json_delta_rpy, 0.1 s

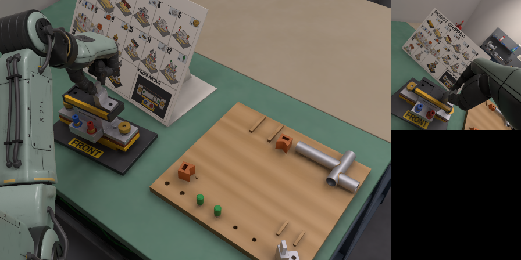R 619 191 194, 10 0 -99, 98 -17 10, 2, tips 21 42 148, 21 72 150, 8 54 76, -14 52 67. Base. Camera 15 -265 819, 64 25 -73, 35 -93 -1

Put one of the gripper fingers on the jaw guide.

{"arm": {"position": {"x": 2.6, "y": 1.7, "z": -1.3}, "rotation": {"roll": -0.6, "pitch": 1.6, "yaw": 0.0}, "grip": 0.00}}
